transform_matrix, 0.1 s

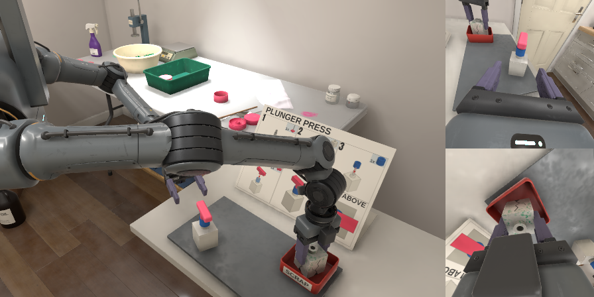R 650 -351 75, 0 0 -100, -100 -7 0, 53. L 423 -70 108, 8 -96 -26, -100 -9 0, 74. Base. Camera 246 -804 741, 30 79 -54, 94 -35 0
right matrix: 0.074 -0.997 -0.004 0.650 -0.997 -0.074 0.002 -0.351 -0.002 0.003 -1.000 0.075; gripper: 0.053
left matrix: 0.021 -0.996 0.083 0.423 -0.256 -0.086 -0.963 -0.070 0.966 -0.002 -0.257 0.108; gripper: 0.074
base: 0.000 0.000 0.000

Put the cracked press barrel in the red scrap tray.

right matrix: 0.073 -0.997 -0.001 0.650 -0.997 -0.073 0.002 -0.351 -0.002 0.001 -1.000 0.067; gripper: 0.067
